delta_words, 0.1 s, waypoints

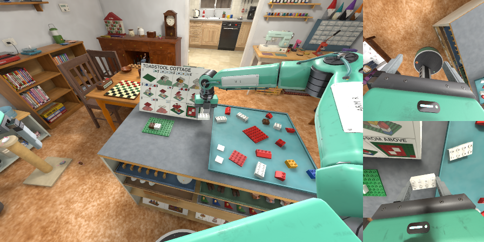R 123 473 549, 0 100 0, 100 0 -1, 63. L -448 295 187, 0 100 -1, 81 0 58, 110. Base. Camera 560, 0 68 73, 100 0 0

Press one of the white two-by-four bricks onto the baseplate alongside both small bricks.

R left 61 down 1 cw 1 close 10 L right 1 B500500500
